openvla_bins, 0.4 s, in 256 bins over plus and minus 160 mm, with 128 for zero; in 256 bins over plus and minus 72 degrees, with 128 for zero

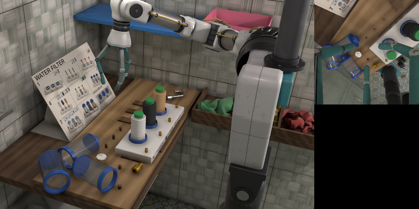R -160 -78 1415, -16 91 38, 98 19 -5, 62, tips 0 -37 199, 33 19 199, -33 19 200. Base. Camera 1702, 5 -87 -50

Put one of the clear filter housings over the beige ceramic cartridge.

90 199 133 122 123 128 92 128 128 128 128 128 128 128 128 128 128 128 128
